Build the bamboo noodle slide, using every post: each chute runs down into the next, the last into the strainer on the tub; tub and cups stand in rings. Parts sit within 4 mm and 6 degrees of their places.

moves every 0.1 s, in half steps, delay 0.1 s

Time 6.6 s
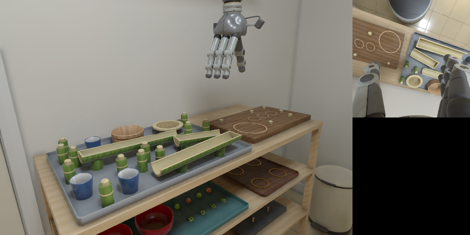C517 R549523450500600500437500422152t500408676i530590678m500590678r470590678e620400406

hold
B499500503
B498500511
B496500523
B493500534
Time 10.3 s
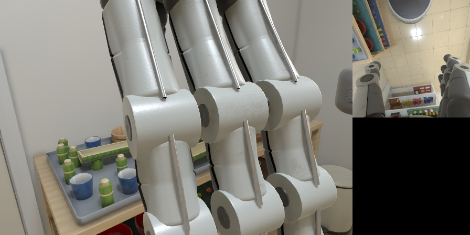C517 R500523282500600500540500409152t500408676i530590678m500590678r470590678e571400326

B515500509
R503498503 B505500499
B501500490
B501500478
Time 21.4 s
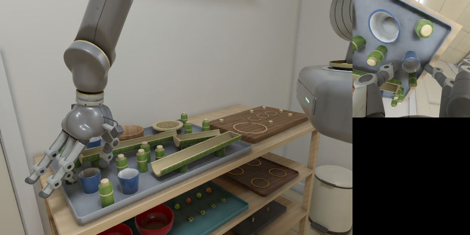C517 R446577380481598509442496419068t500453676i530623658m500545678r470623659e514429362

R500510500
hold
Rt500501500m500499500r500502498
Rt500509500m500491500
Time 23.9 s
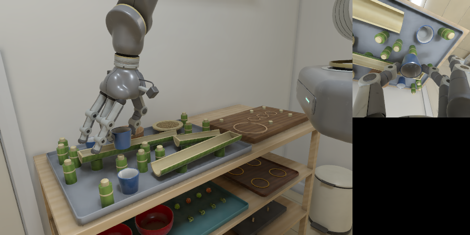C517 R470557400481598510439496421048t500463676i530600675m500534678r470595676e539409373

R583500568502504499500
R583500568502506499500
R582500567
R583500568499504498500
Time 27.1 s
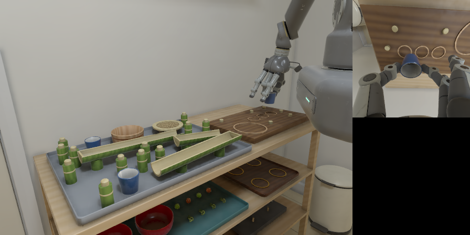C517 R613562518486598513420497440048t500463676i530600675m500534678r470595676e617438430

R509552508
R501536502
hold
hold
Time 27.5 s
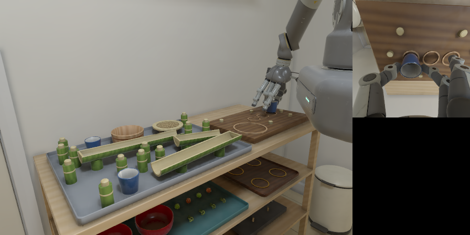C517 R616571520487598514419497441048t500463676i530600675m500534678r470595676e618444432

hold
R500500500
hold
R498504501
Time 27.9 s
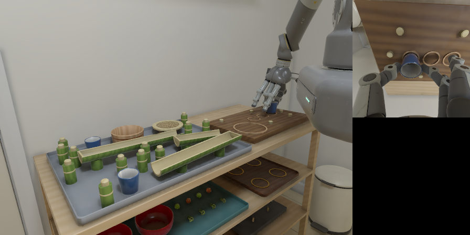C517 R616571520487598514419497441048t500463676i530600675m500534678r470595676e618443432

R498508501500500503500
R500510500
R502508499
R499508498
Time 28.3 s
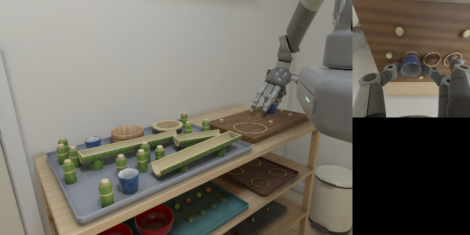C517 R616573521485598514419496441048t500463676i530600675m500534678r470595676e619445433

R497508500
hold
hold
R500502500t500506499m500492499
Rt500502500m500498500
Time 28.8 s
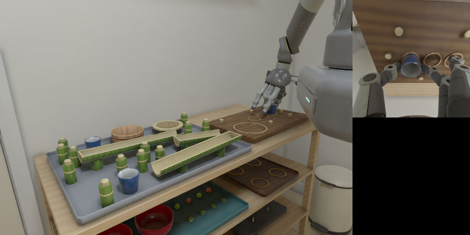C517 R615574521486598514419497441048t500463676i530600675m500535678r470595676e619446433

Rt500499500m500501500
Rt500497500m500502500
Rt500496500m500503500
Rt500495500i500502499m500504500r500502499
Rt500495500i500513492m500505500r500515492
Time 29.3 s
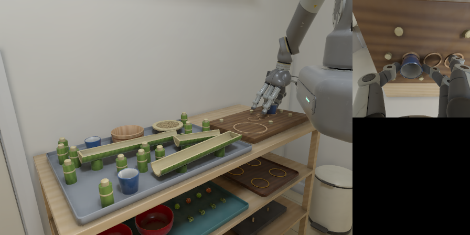C517 R615575521486598514419496441055t500459676i530600674m500538678r470595676e619446433

Ri500514491m500504500r500517491
Ri500513491m500503500r500516490
Ri500511491r500515489
Ri500510491r500512490
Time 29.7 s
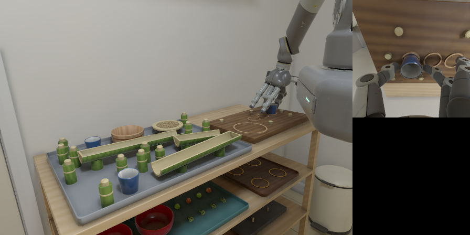C517 R615575521486598514419496441062t500456676i530616664m500542678r470615664e619446433

Ri500508493r500509493
hold
hold
R499470498
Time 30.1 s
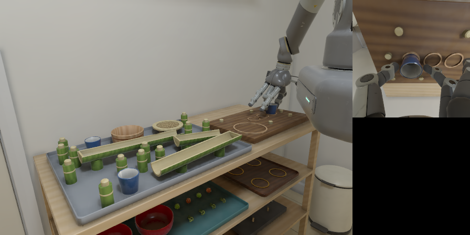C517 R615575521486598514419496441062t500456676i530624657m500542678r470624657e619446433

R495442494t500497500m500503500
R475436474
R452450451500504500500r500500499
R434472436500506500500
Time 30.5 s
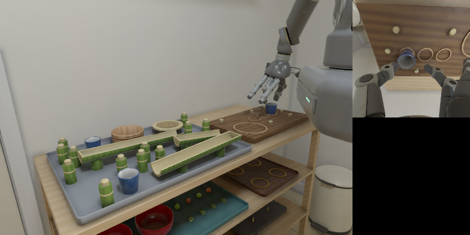C517 R610563515486598515419497442067t500454676i530624657m500544678r470624658e615434427

R426492427499506498500r500501499
R425500425497506500500e454452471
R425500425498506501500e454456471
R423500424498506501500
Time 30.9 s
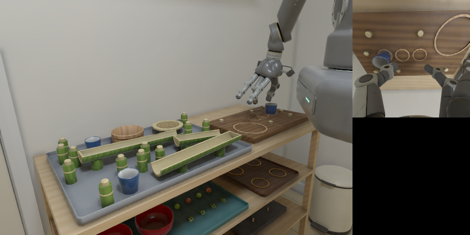C517 R593561499487598515416497446068t500453676i530624657m500545678r470625656e606422420

R425500425500506500500
R426500427500506500500
R425500425498506501500
R422498425498506501500
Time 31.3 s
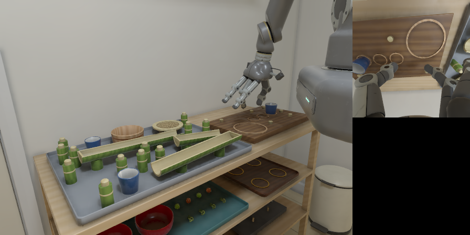C517 R577562482487598516413497451068t500453676i530624657m500545678r470625657e596414413

R423500426500504500500
R425500425500504500500
R425500425498506501500
R425500425498506501500
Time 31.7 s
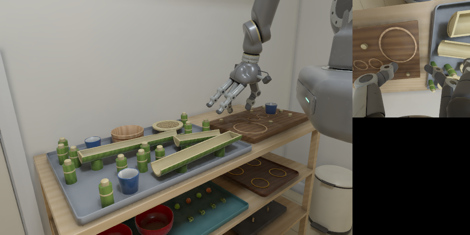C517 R560561465488598517411497455068t500453676i530624657m500545678r470625657e584409405

R425500425499506498500
R425500425500506500500
R423500426498506501500
R426500427498506501500
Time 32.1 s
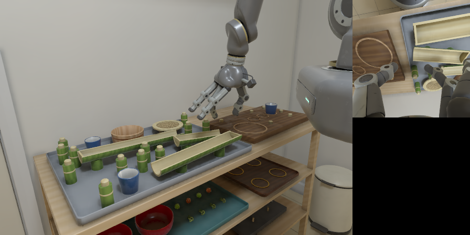C517 R543561449488598517409496459068t500453676i530624657m500545678r470625657e571405397

R425500425500506500500e445492455
R423500424500504500500e447494454
R425498425500504500500e448496452
R425500425500506500500e451498453
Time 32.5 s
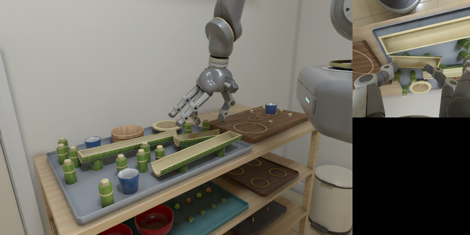C517 R526561432489598518407497463068t500453676i530624657m500545678r470625657e559404386

R423500426500506500500e452502451
R425500425498506501500e457504450
R425500425498508501500e460504450
R425500425500508500500e458506449
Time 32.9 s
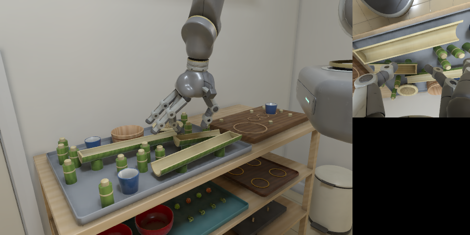C517 R509561415490598518405496468068t500453676i530624657m500545678r470625657e548404374

R423500426500506500500e459508446
R422500425500504500500
R425500425500506500500
R425500425498506501500
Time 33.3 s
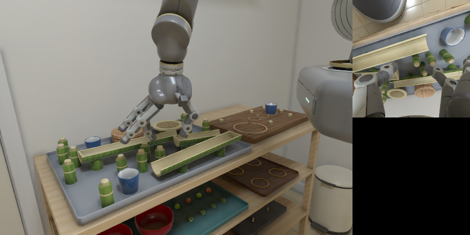C517 R492561399491598519404497473068t500453676i530624657m500545678r470625657e539407362

R425500425498506501500
R425500425500506500500
R428504430500504500500
R446514446500504503500
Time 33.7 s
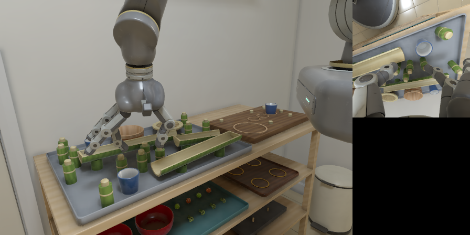C517 R476562382492598520403497477068t500453676i530624657m500545678r470625657e532411352

R467524468
R485518486
hold
R501500502500500500500
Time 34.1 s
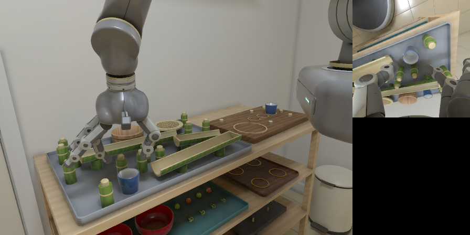C517 R471565378492598520402496478068t500453676i530624657m500545678r470625657e528414349

hold
R500500500
R500502500
R500518500
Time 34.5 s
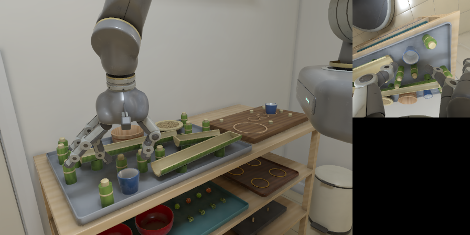C517 R471565378492598520402496478068t500453676i530624657m500545678r470625657e528414349

R500536500
R500544500
R500546500
R500542500
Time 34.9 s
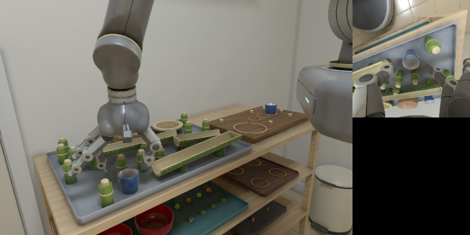C517 R471575378492598520402497478068t500453676i530624657m500545678r470625657e521420348

R500534500
R500520500
hold
hold
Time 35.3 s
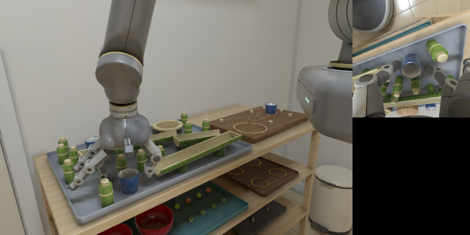C517 R471579378492598520402496479068t500453676i530624657m500545678r470625657e518423348

Rt500504500m500496500
Rt500512500m500488500
Rt500512500
Rt500503500m500498500
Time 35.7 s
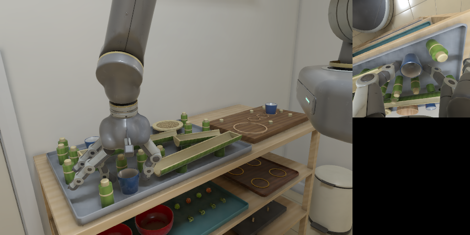C517 R471579378492598520402496478051t500461676i530624657m500536678r470625657e518423348

Rt500503499i500498502m500495499r500498502
Rt500505499i500495505m500490498r500493506
Rt500508498i500493506m500487497r500493506
Ri500492506m500489498r500492506
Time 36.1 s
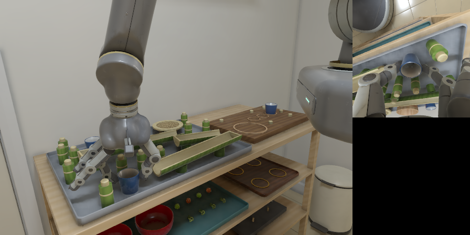C517 R471579378492598520402496478047t500462676i530620661m500534678r470620661e518423348

Rt500509498i500492506r500492506
Ri500492506r500492506
Ri500492505m500489498r500492505
R500494500t500508499i500492505r500492505
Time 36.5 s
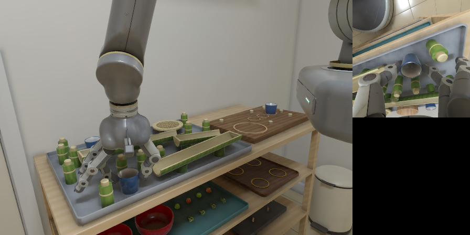C517 R471579378492598520402496478047t500463675i530610669m500534678r470610668e518423348

R501470502i500492505r500492505
R507442505i500492505m500488497r500492505
R520422517500502500500i500493504r500493504
R533416532
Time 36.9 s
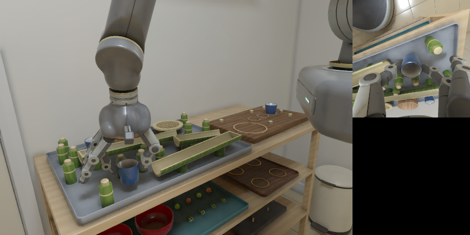C517 R473568379492598520402496479047t500464676i530600674m500534678r470600674e526415349

R549430550499504498500
R563454564499506498500
R570476572500508500500i500499500r500498501
R573490575500508500500
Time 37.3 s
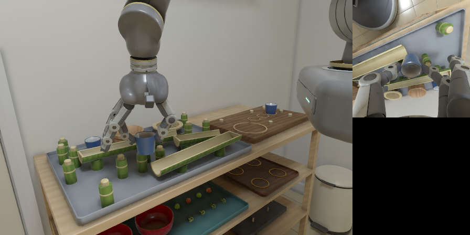C517 R486557392492598520402495483047t500464676i530598675m500534678r470598675e540406357

R574498576500508497500i500498500
R575500578500508497500i500497501
R575500575500508500500
R575500575500506500500
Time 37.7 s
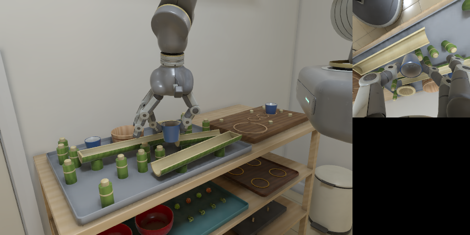C517 R502557409493598520401496489047t500464676i530595676m500534678r470597676e547403366

R574500576502506499500
R574500576502508499500
R575500575500508500500
R575498575500508500500
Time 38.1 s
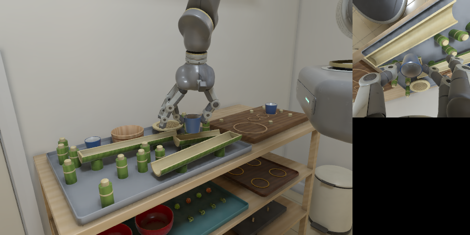C517 R519557426494598520400496494047t500464676i530595676m500534678r470597676e554402376

R577498576502506499500
R574500576502506499500
R574500576500508500500
R574500576500508500500
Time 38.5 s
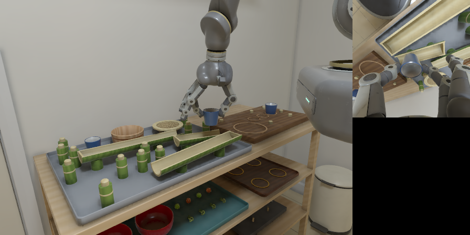C517 R536557443496598520400496499047t500464676i530595676m500534678r470597676e563403387

R575500575500508500500
R575498575502508499500
R575498575502506499500
R575500575500506500500
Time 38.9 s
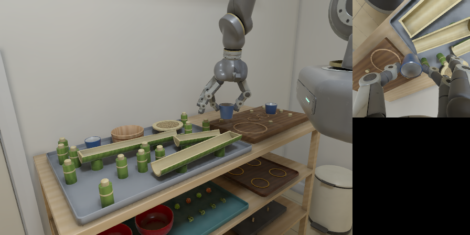C517 R552557460497598520400496504047t500464676i530595676m500534678r470597676e572405396

R574500576500508500500
R575500575500508500500
R574498573500508500500
R575498575502506499500
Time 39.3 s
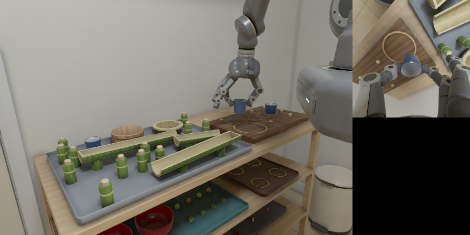C517 R569557477498598520401496510047t500464676i530595676m500534678r470597676e582409406

R574500576503506500500
R574500576501508502500
R575500575500508500500
R574504573502506499500
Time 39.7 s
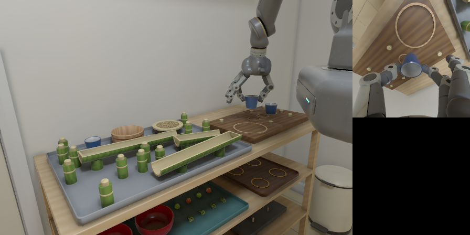C517 R586557494499598520401496515047t500464676i530595676m500534678r470597676e591415414

R569514570502506499500
R562524563500506500500
R548536549
R533544535503504500500
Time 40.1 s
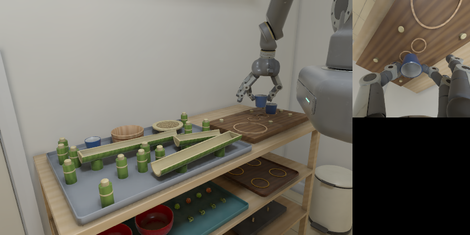C517 R599562508499598519402496519047t500464676i530595676m500534678r470597676e598425424

R517546520
R508544506
R503528500
hold
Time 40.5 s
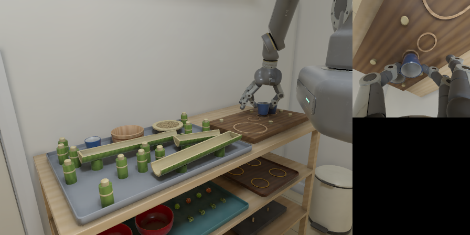C517 R602571510500598520402496520047t500464676i530595676m500534678r470597676e600431429

hold
hold
hold
R500504500499500498500
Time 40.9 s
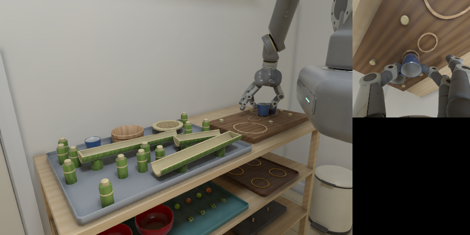C517 R602571510500598520402496520047t500464676i530595676m500534678r470597676e600431428

R499508498
R497510500
R500508500
R500508500
